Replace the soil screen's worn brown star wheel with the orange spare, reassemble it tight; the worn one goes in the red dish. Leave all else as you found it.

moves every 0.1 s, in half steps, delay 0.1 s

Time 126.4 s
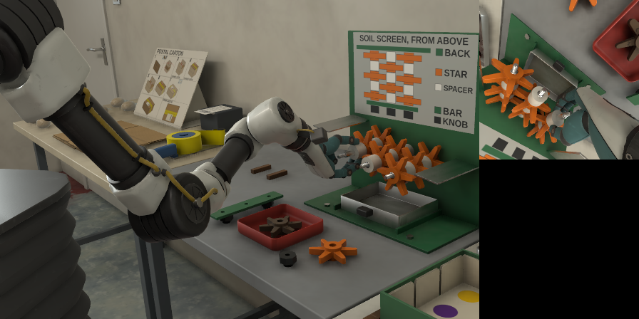C517 R550583525583500556500600500023t516527624i524566625m506564625r490543556l478542551e464572438

Rt500496500i500504500m500504500
Rt500493500i500508500m500509500r500499502l500499501
Rm500508500r500497503l500500503
Rt500497500r500498506l500499504
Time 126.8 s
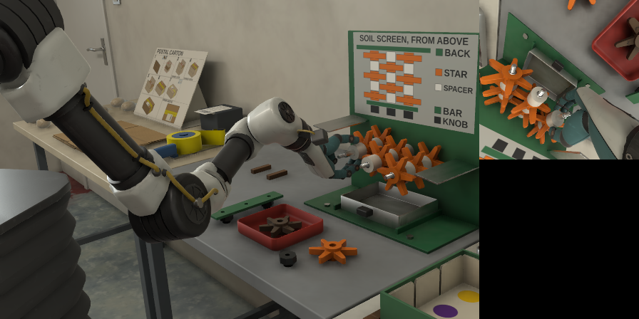C517 R550583525583500556499600502033t515522624i524571625m506569625r490542557l478542551e464572438

R491496494i500501500r500499504l501497504
R475496483l501498505
R455496468r500500502
R436496455r500500502
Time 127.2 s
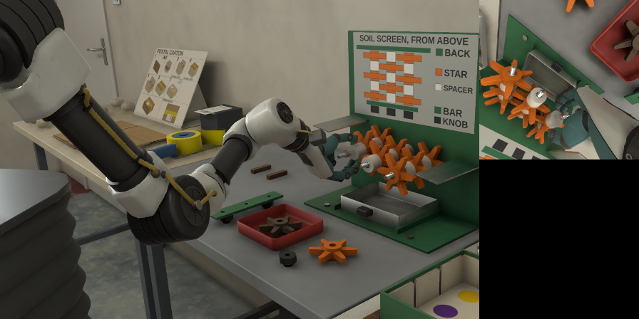C517 R549583524583500556499600502040t515519624i524575625m506574625r490540562l479539557e464573436

R430498447503504510500t500490500i500510500m500510500r500500502l500500501
R438502441508512531500r500500502
R454504440512518551500m500508500r500500502
R472506441513524562500
